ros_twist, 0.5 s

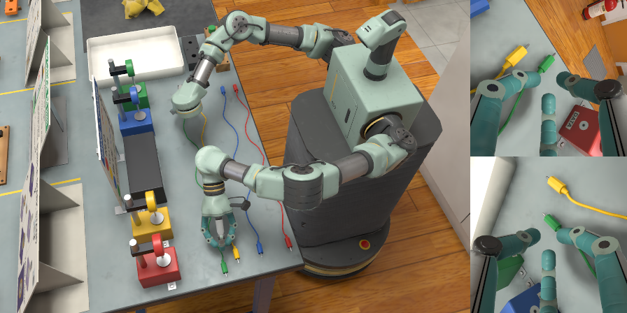R 583 -239 67, 1 -70 -72, -1 72 -70, 22, tips 0 -19 146, 17 10 147, -17 10 147. L 571 315 67, 5 69 -72, 5 72 70, 22, tips 0 19 147, 16 -9 147, -17 -10 147. Base. Camera 649 810 1216, -13 -55 -82, -97 24 0

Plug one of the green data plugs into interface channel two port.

right_twist: {linear: {x: 0.000, y: -0.002, z: -0.011}, angular: {x: 0.00, y: 0.00, z: 0.00}}
right_gripper: {position: 0.023}
right_thumb: {thumb_x: 0.000, thumb_y: 0.000, thumb_z: 0.000}
right_index: {index_x: 0.000, index_y: 0.000, index_z: 0.000}
right_middle: {middle_x: 0.000, middle_y: 0.000, middle_z: 0.000}
left_twist: {linear: {x: 0.000, y: 0.000, z: -0.012}, angular: {x: 0.00, y: 0.00, z: 0.00}}
left_gripper: {position: 0.022}
left_thumb: {thumb_x: 0.000, thumb_y: 0.000, thumb_z: 0.000}
left_index: {index_x: 0.000, index_y: 0.000, index_z: 0.000}
left_middle: {middle_x: 0.000, middle_y: 0.000, middle_z: 0.000}
cmd_vel: {linear: {x: 0.000, y: 0.000}, angular: {z: 0.000}}
